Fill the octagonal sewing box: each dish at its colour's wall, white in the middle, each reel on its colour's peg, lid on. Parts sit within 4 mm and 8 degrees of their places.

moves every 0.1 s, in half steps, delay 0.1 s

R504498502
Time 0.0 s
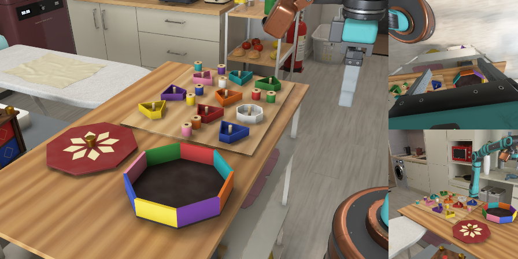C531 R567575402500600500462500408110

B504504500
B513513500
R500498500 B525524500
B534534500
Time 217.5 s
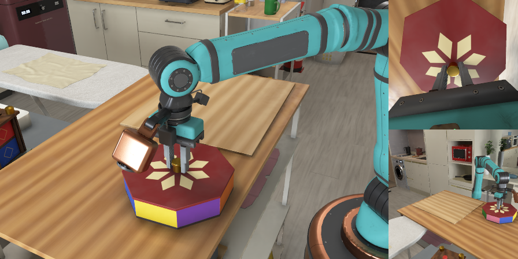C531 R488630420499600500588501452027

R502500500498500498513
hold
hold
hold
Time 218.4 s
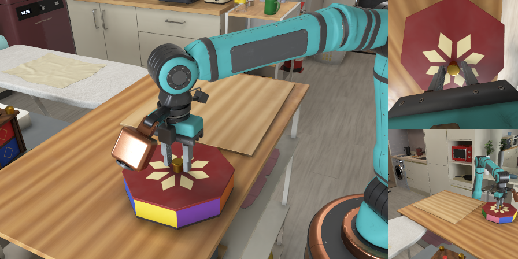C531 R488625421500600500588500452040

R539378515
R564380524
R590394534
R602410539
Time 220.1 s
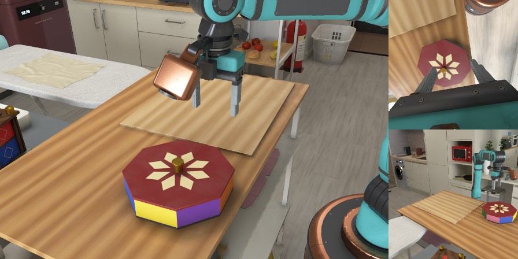C531 R509598428500600500588500452080

done
